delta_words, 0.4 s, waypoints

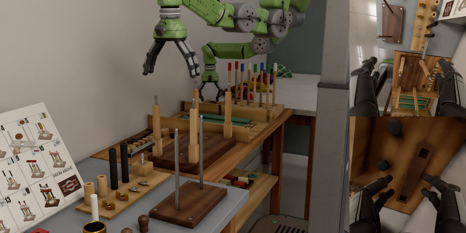R 178 494 2173, 0 100 0, -100 0 5, 63, tips 18 -39 147, 18 39 147, -18 40 147, -18 -39 147. L -14 193 1210, 0 100 0, -92 0 39, 126, tips 18 74 147, 18 -74 147, -18 -74 147, -18 74 147. Base. Camera 1301, 0 26 96, 100 2 0

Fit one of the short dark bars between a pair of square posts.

R left 8 down 19 away 7 open 1t500500500i500501500m500500500 L right 0 B500500500
